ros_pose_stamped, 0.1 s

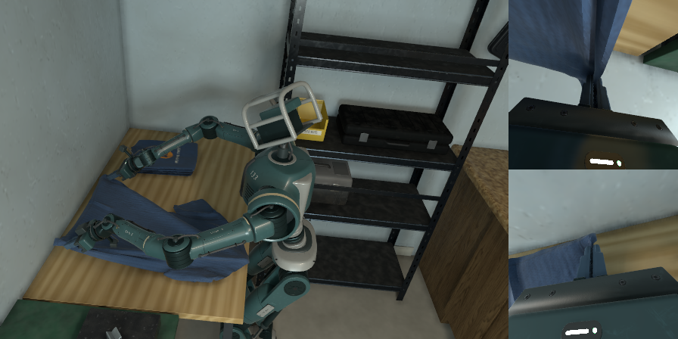R 745 -222 927, 81 -2 -59, -2 -100 0, 2. L 749 208 929, 82 0 -58, -1 100 0, 3. Base. Camera 140 1253 2025, -1 -83 -55, -99 -5 9
right_pose: {position: {x: 0.7453, y: -0.2216, z: 0.9270}, orientation: {x: 0.891, y: -0.006, z: 0.455, w: 0.005}}
right_gripper: {position: 0.0023}
left_pose: {position: {x: 0.7491, y: 0.2085, z: 0.9290}, orientation: {x: -0.003, y: 0.888, z: 0.000, w: 0.461}}
left_gripper: {position: 0.0032}
base: {forward: 0.0000, left: 0.0000, turn_left: 0.000}

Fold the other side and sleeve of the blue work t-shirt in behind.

right_pose: {position: {x: 0.7508, y: -0.2245, z: 0.9059}, orientation: {x: 0.889, y: -0.005, z: 0.457, w: 0.008}}
right_gripper: {position: 0.0005}
left_pose: {position: {x: 0.7547, y: 0.2097, z: 0.9069}, orientation: {x: -0.002, y: 0.886, z: 0.003, w: 0.463}}
left_gripper: {position: 0.0031}
base: {forward: 0.0002, left: 0.0000, turn_left: 0.000}
